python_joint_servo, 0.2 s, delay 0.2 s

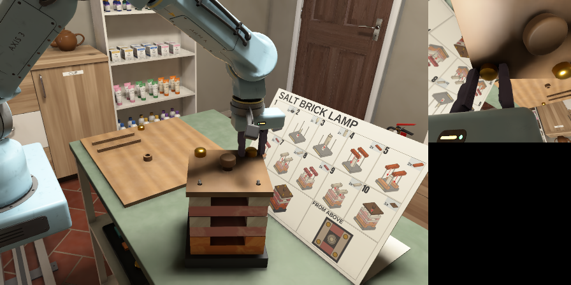R joints 55 42 39 96 -49 63 -90, 525 -268 207, -1 -1 -100, -93 36 0, 33. Torso joints 575. Base. Camera 118 -741 544, 51 73 -46, 83 -56 2
arm.servo_j([0.960, 0.739, 0.679, 1.675, -0.860, 1.095, -1.564])
arm.gripper.move(0.033)
torso.move(0.575)
base.move(0.000, 0.000, 0.000)

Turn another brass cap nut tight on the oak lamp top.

arm.servo_j([1.064, 0.814, 0.847, 1.643, -1.027, 1.198, -2.319])
torso.move(0.574)
